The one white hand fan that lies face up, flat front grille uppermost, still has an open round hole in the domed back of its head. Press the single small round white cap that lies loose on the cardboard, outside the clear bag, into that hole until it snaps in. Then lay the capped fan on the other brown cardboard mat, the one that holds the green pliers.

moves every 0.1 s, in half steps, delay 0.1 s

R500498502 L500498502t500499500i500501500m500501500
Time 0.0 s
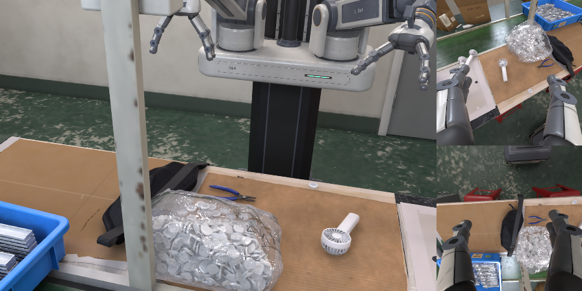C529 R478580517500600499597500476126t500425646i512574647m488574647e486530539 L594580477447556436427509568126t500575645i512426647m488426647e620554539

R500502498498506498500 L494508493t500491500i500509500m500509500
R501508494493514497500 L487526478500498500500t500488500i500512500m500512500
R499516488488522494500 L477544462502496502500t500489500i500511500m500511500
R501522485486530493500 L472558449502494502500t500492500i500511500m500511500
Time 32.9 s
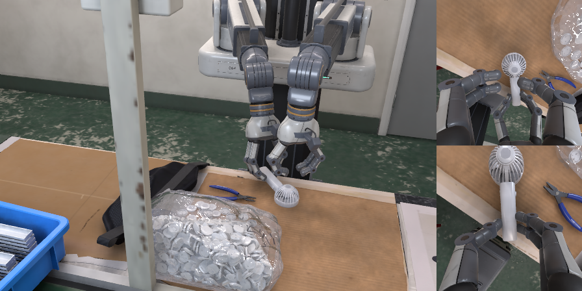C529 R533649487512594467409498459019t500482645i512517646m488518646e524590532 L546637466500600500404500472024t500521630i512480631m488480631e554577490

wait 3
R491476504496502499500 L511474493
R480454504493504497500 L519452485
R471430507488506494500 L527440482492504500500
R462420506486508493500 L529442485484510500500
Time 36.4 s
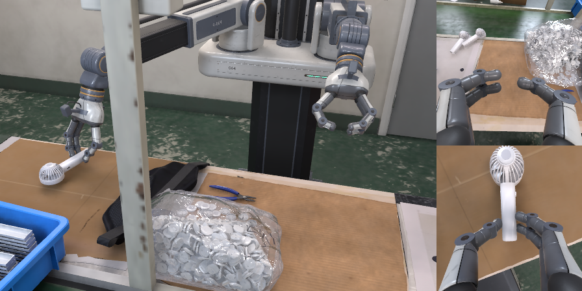C529 R411648500479594472417498556019t500481645i512517646m488517646e440589536 L568605458481562424403500524024t500521630i512480631m488480631e583570529

R500506502
hold
hold
hold
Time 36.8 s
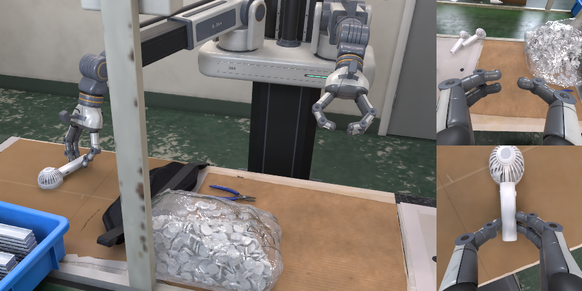C529 R411649500478594472417498556019t500481645i512517646m488517646e440590537 L568605458481562424403500524024t500521630i512480631m488480631e583570529

Rt500511496i500491497m500491497
Rt500501500i500499500m500499500
Rt500499500i500501500m500501500
Rt500498500i500503500m500503500
Rt500497500i500504500m500504500
Rt500493500i500508500m500508500
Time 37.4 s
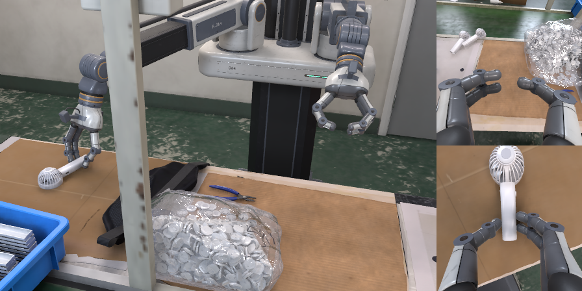C529 R411649500479594472417498556025t500478645i512520646m488521646e440590537 L568605458481562424403500524024t500521630i512480631m488480631e583570529

Rt500493500
Ri500505500
hold
Rm500501500
R500488502t500492500i500508500m500508500
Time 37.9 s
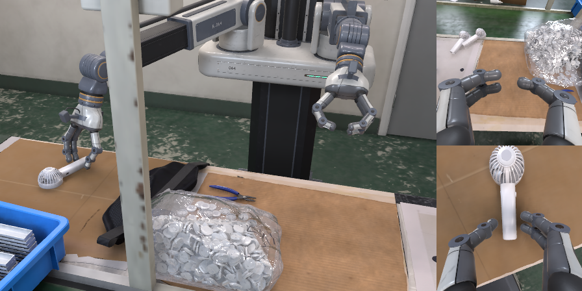C529 R411649500479594472417498556039t500472645i512527646m488527646e440590537 L568605458481562424403500524024t500521630i512480631m488480631e583570529

R500472502t500487500i500513500m500513500
R500452502497500503500i500512500
R502436502491500504500
R503428503484500510500
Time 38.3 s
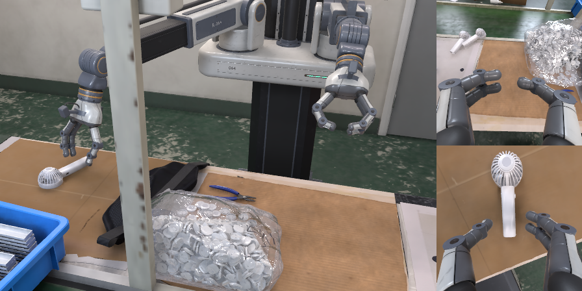C529 R411643500477593471417498556061t500460646i512539646m488538646e441584538 L568605458481562424403500524024t500521630i512480631m488480631e583570529

R501422504475500516500
R503422505467500520500
R503422503466500520500
R503430503467498520500
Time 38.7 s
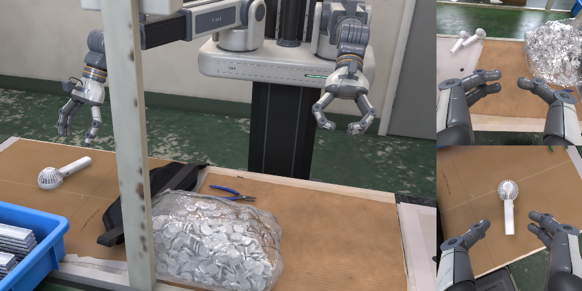C529 R411628500468583454417499556064t500459645i512540646m488540646e448577549 L568605458481562424403500524024t500521630i512480631m488480631e583570529

R501440504473498516500
R501458504482500510500
R500480502491500504500
hold
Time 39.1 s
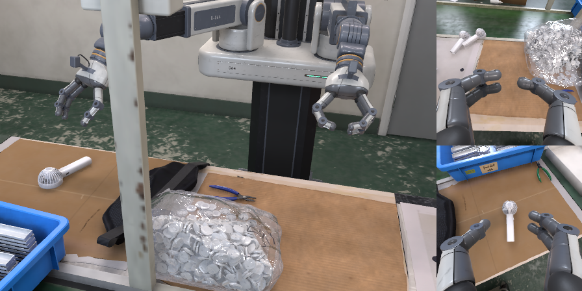C529 R411617500461571442417500556064t500459645i512540646m488540646e451575555 L568605458481562424403500524024t500521630i512480631m488480631e583570529

hold
hold
hold
hold
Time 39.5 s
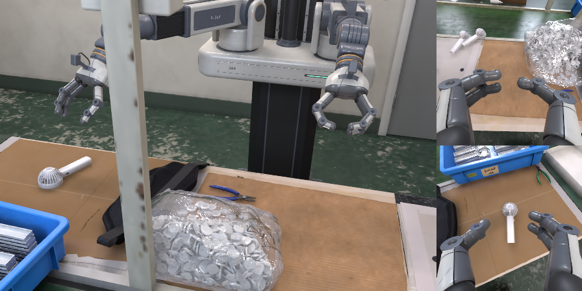C529 R411617500461571441417500556064t500459645i512540646m488540646e451575555 L568605458481562424403500524024t500521630i512480631m488480631e583570529

hold
hold
hold
hold
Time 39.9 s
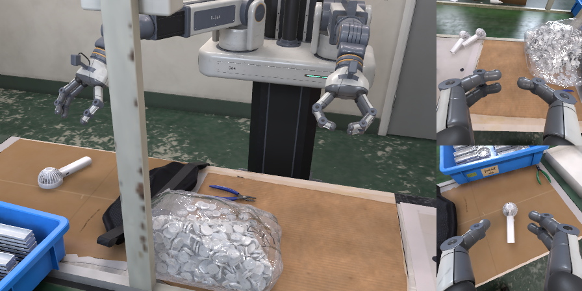C529 R411617500461571441417500556064t500459645i512540646m488540646e451575555 L568605458481562424403500524024t500521630i512480631m488480631e583570529

hold
hold
hold
hold
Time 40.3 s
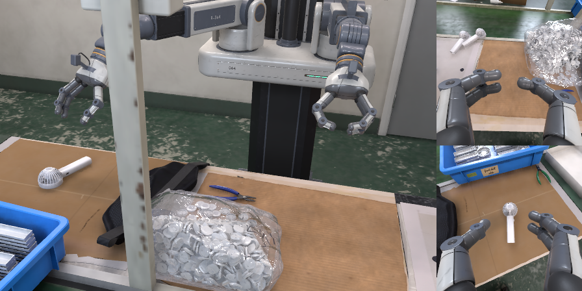C529 R411617500461571441417500556064t500459645i512540646m488540646e451575555 L568605458481562424403500524024t500521630i512480631m488480631e583570529

done
